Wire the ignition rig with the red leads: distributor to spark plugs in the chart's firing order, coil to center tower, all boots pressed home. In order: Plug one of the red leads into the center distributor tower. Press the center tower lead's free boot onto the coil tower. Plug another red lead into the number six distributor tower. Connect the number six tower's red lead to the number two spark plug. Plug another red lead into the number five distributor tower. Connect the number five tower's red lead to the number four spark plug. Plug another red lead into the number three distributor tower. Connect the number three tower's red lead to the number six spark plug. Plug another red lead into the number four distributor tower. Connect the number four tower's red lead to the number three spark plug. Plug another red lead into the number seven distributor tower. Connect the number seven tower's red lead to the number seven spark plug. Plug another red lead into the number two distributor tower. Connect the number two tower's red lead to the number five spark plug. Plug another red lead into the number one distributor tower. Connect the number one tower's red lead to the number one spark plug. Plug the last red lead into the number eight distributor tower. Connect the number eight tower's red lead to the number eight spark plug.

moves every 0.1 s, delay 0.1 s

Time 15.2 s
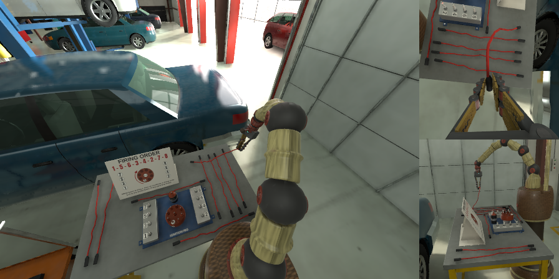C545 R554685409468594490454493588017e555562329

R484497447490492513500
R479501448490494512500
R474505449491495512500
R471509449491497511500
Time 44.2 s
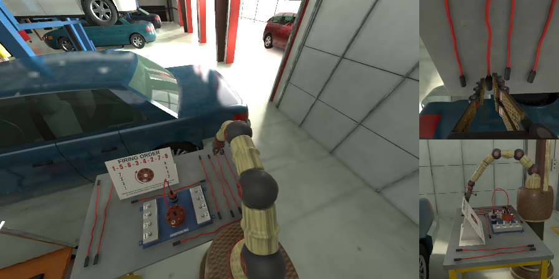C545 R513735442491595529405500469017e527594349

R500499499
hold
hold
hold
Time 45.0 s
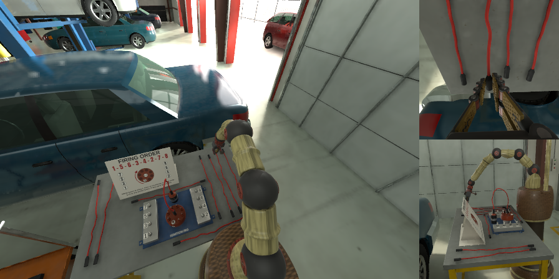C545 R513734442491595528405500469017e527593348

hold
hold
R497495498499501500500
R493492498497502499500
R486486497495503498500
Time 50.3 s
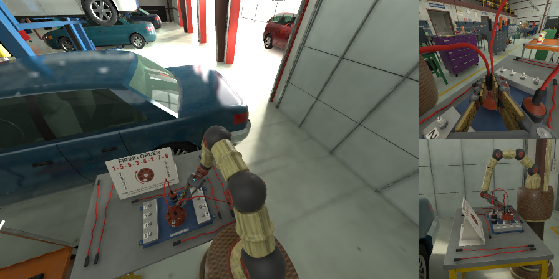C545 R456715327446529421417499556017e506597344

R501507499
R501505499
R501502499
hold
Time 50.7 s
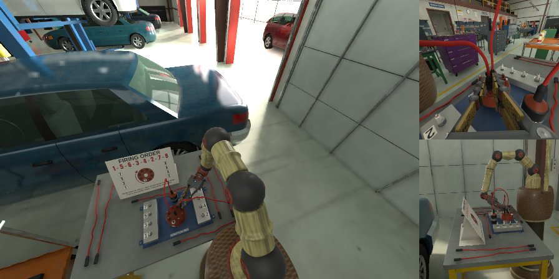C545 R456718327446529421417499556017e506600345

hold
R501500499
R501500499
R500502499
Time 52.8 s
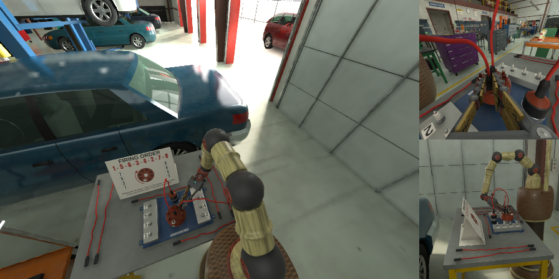C545 R456721327446530421417499556017e505602346

hold
hold
hold
R502498499
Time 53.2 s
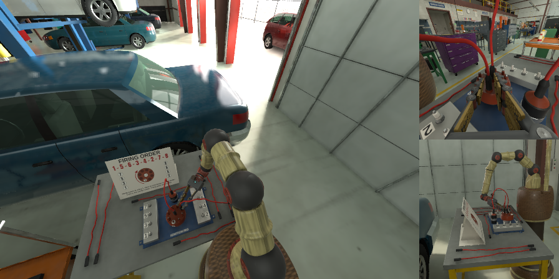C545 R456721328446529421417499556026e505603346

R503497501
R505496503
R508495508
R513493513
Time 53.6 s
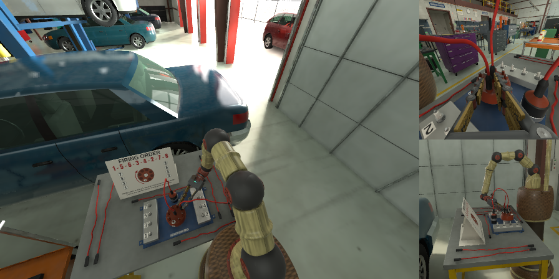C545 R457721328446529421417499556026e506602347

R521493517501501499500
R530493518503503498500
R540495518505505497500
R549497516507506495516
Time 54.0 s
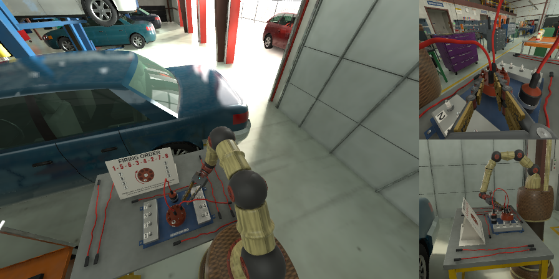C545 R465719334445531423418499558026e513600348

R555501514509507494500
R557502512510508493500
R558505508511509491500
R559506506512509490500
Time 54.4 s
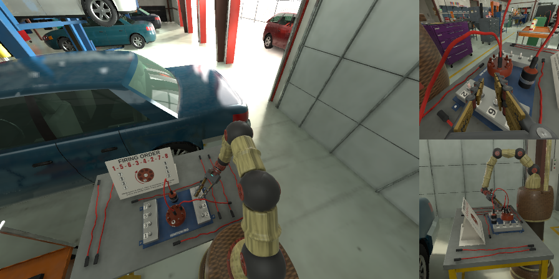C545 R485719340440544433425498566030e529592347

R559507503512510489500
R559508501511511488500
R558509500511511487500
R558509500511511486500
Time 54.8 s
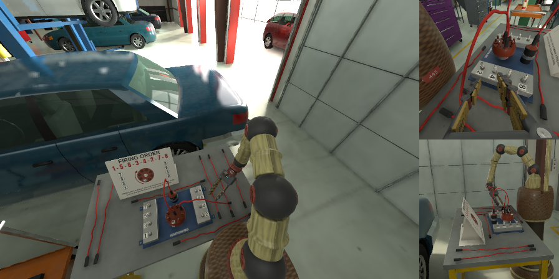C545 R508723342438561450435497576042e546582340

R558509501511511485500
R557509501510511485500
R557509500509511485500
R555509501508511485500
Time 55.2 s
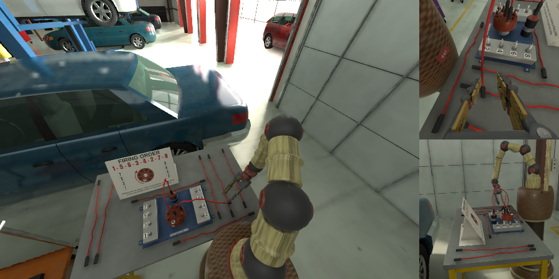C545 R531727343444578470448496585042e559574330

R549508501507510486500
R540507500506508488500
R528504500504506491500
R517502500502503494500
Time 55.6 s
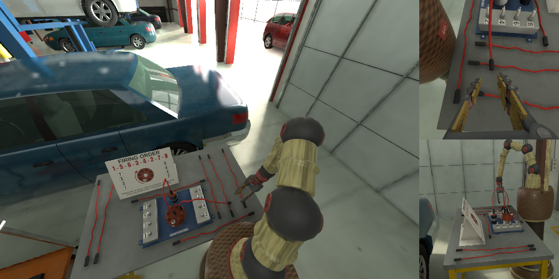C545 R551731343456588486461495592042e567570323

R507500500501501496500
hold
hold
Re503500506
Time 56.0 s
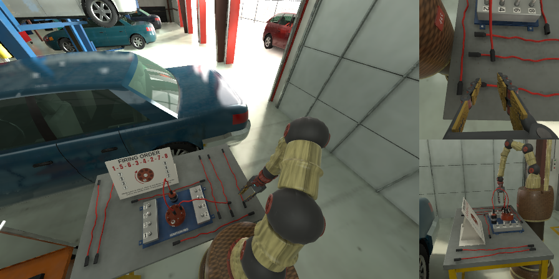C545 R556731344460591489463496593042e568569321

hold
R500499499
hold
hold
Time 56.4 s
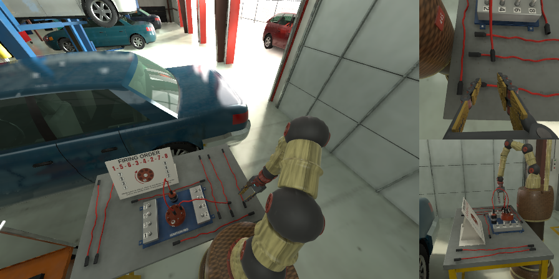C545 R556731344460591489463496593042e568569322

hold
R498499498
hold
hold
hold
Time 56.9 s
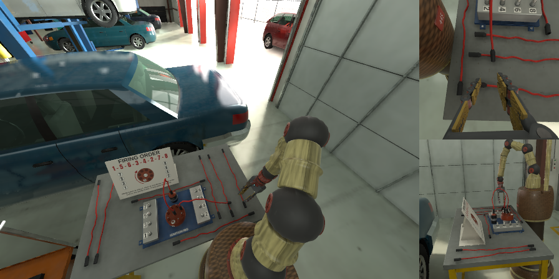C545 R555732344460591489463496593042e568569322

R494500498
R487502497500499501500
R476505494499498502500
R468507492499498503500
R462509492499498503500
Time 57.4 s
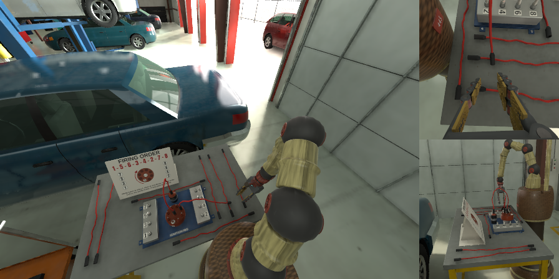C545 R551733343460591487462496592042e566570323

R463510492499497503500
R470512492500498503500
R479514493500499502500
R487514495
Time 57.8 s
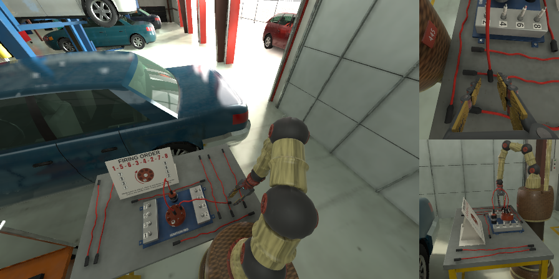C545 R537738340457589484459496591042e559574327

R491513496
R494510497
R496506497
R497502498
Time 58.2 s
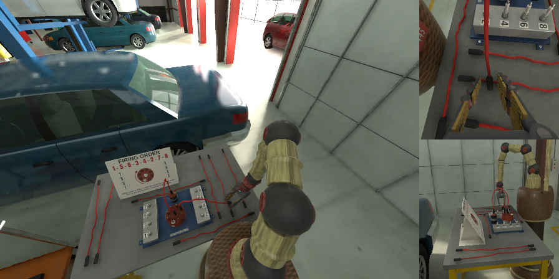C545 R533744339456588484459496591042e557579330

Re501503505
hold
hold
hold
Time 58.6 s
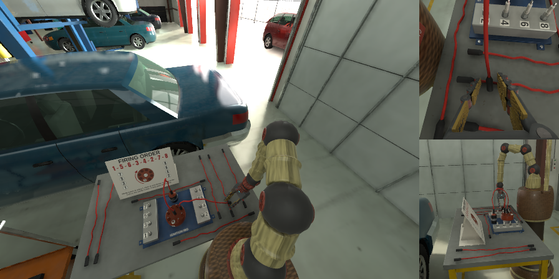C545 R532744339456588484459496591042e557580331

hold
hold
hold
R500499499500500500460
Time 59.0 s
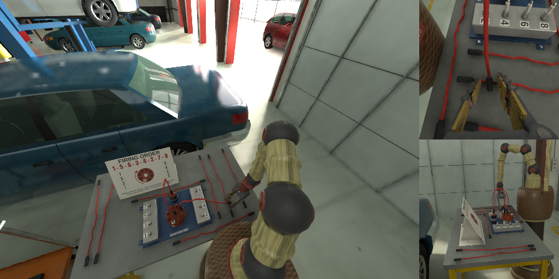C545 R532744339456588484459496591042e557580331

R500499499500500500460
R500499499500500500460
R499498498
hold
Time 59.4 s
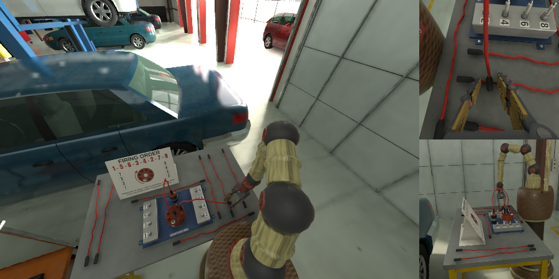C545 R532745339456588484459496591041e557580331

R499498498500500500461
hold
hold
R500499499
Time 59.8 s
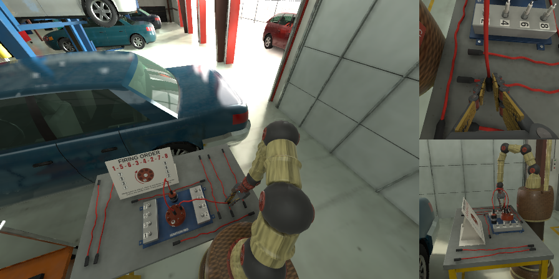C545 R532744339456588484459496591017e557580331

hold
R500495499
R499487499
R499478499
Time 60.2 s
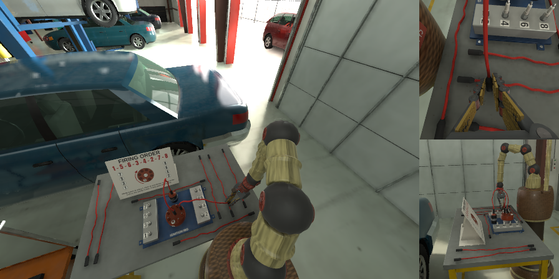C545 R532744339456588484459496591017e557580331

R499474499
R499477498
R500487499
R500495500
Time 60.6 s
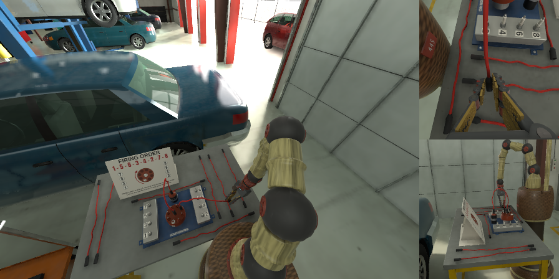C545 R532735339456588485459496591017e556572327

hold
hold
R496496497500500502500
R492493494499500504500
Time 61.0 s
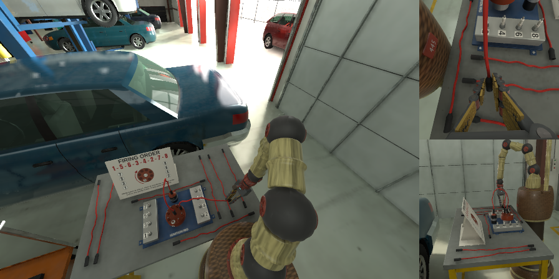C545 R532735339456588484459496591017e556572326

R485489491497501507500
R478485487494502510500
R471481484492503514500
R466478481491503517500
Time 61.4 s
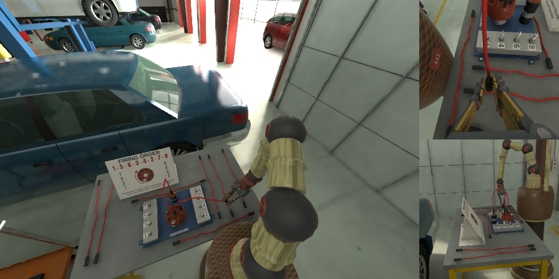C545 R525730335446582480461497592017e556571326

R463476479491503519500
R461475478491503520500
R461476477491503520500
R461478478491503520500
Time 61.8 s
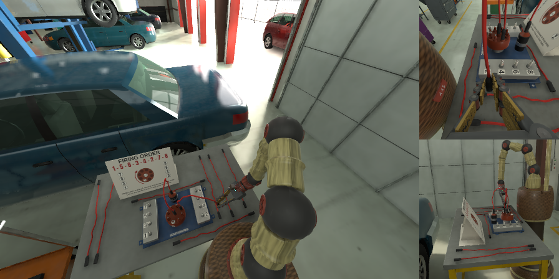C545 R511721328427564474465498594017e556573328

R461484480492504518500
R463491482494503516500
R468499484495503512500
R475503488497502508500
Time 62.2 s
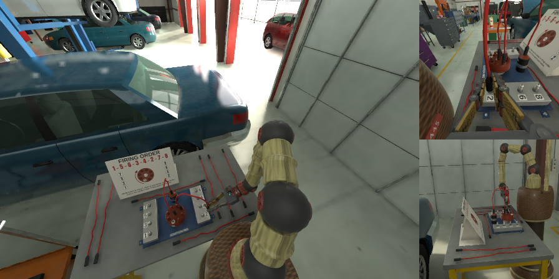C545 R496716321414543472468500595017e554581332

R484505493
R491504496500501502500
hold
hold
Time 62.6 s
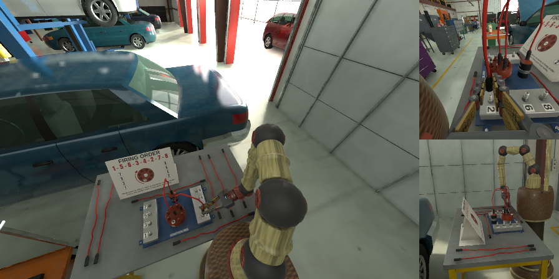C545 R490718318411537472470500595017e551587336

hold
hold
R497507499501500500500
R495515499501500501500
R496516499501500501500
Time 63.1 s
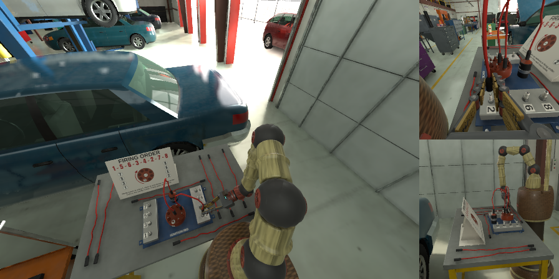C545 R489719319411537473470500596017e550589337

R499512499
R501508499
R500508498
R500507499
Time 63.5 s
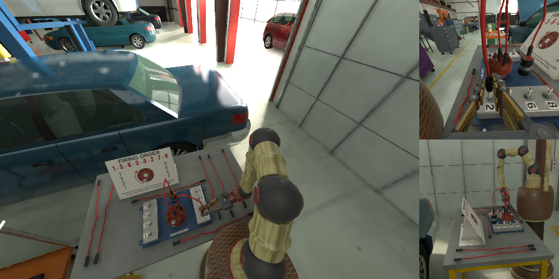C545 R489725318411536473470499595017e550595339

R500506499
hold
R500501499
hold
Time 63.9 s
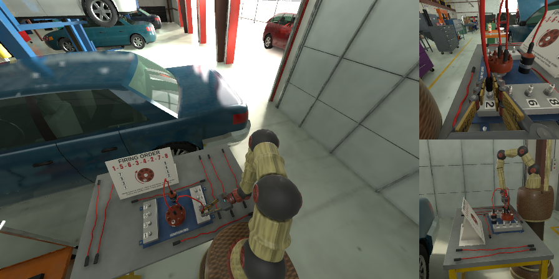C545 R489727319411536473470499596017e550598340

hold
R499502499
R499505499
R499507499
R499507499
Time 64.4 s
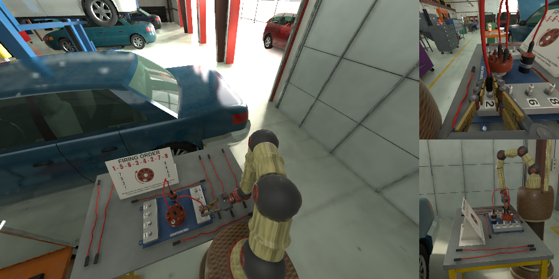C545 R489728319411537473470499595017e550599341

R499509499
R499510499
hold
hold
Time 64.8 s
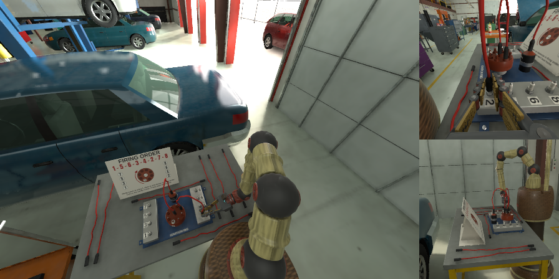C545 R488730319410535473470499596017e550602342

R500502499
R500498498
R500497498
hold
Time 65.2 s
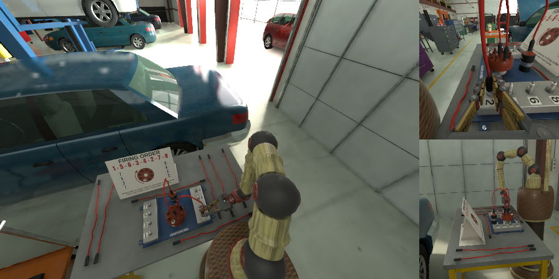C545 R489730319411536473470499596017e551601342

hold
R501498499
R501499499500500500510
R501499499500500500509
hold
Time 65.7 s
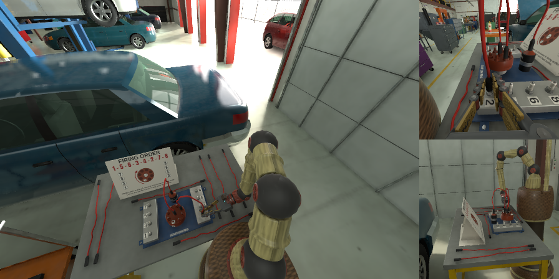C545 R489730318411537473471499596017e551600341

hold
R500499499
hold
R500499499
R502498500
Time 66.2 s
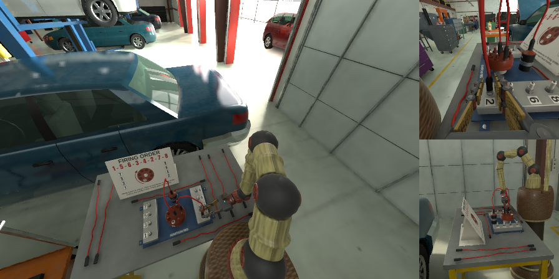C545 R489730318411537473470499596027e551600341

R505496501
R511494503500499500500
R517491505
R525487509501496498500
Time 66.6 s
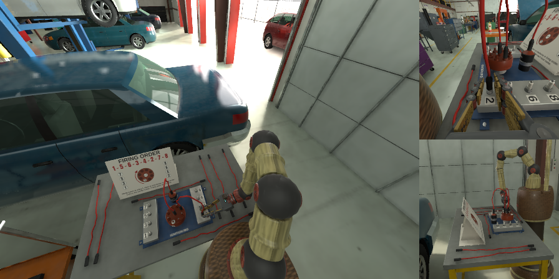C545 R491729319411537473470499595026e553599341

R529485514502492495500
R528485525504488491500
R523487534505484489510
R513490545507481486500
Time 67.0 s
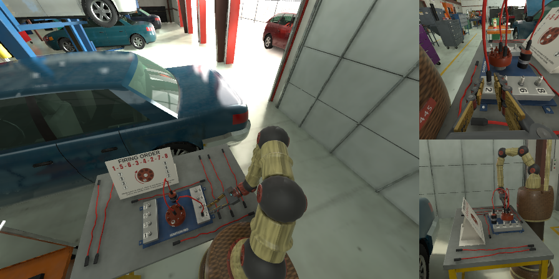C545 R501724325416543466462498592026e556590338

R503494552509480484500
R496496558511480484500
R492497558513480485500
R491498559514480486500
